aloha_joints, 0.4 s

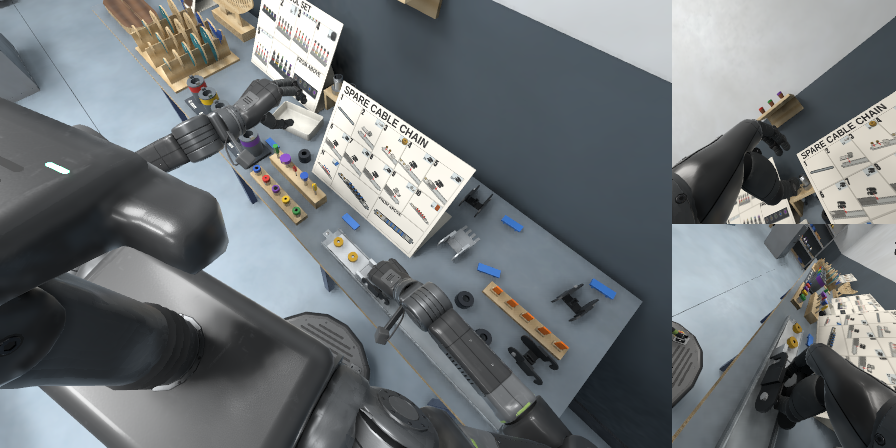R joints 25 59 -62 130 41 -46 -6, 293 -134 35, 18 -3 -98, 34 94 3, 9, tips 15 31 124, 15 64 126, 6 45 63, -10 43 56, -22 42 51. L joints 26 57 -23 138 17 -53 50, 469 200 330, 68 -19 -71, -68 18 -71, 41, tips 15 -19 124, 24 -75 125, 6 -74 125, -10 -40 66, -22 -39 59. Torso joints 396. Base. Camera 48 -163 817, 39 25 -88, 49 -87 -3
[0.454, 1.000, -0.409, 2.402, 0.296, -0.925, 0.875, 0.42, 0.015, -0.019, 0.124, 0.024, -0.075, 0.125, 0.006, -0.074, 0.125, -0.010, -0.040, 0.066, -0.022, -0.039, 0.059, 0.430, 1.036, -1.086, 2.270, 0.717, -0.801, -0.110, 0.09, 0.015, 0.031, 0.124, 0.015, 0.064, 0.126, 0.006, 0.045, 0.063, -0.010, 0.043, 0.056, -0.022, 0.042, 0.051, 0.396, 0.000, 0.000, 0.000]

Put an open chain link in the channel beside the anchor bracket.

[0.453, 1.000, -0.409, 2.402, 0.296, -0.925, 0.875, 0.43, 0.015, -0.018, 0.124, 0.024, -0.075, 0.125, 0.006, -0.075, 0.125, -0.010, -0.040, 0.065, -0.022, -0.039, 0.060, 0.414, 1.026, -1.095, 2.244, 0.699, -0.778, -0.118, 0.00, 0.017, 0.045, 0.119, 0.017, 0.049, 0.122, 0.006, 0.045, 0.063, -0.010, 0.044, 0.055, -0.021, 0.042, 0.051, 0.396, 0.000, 0.000, 0.000]
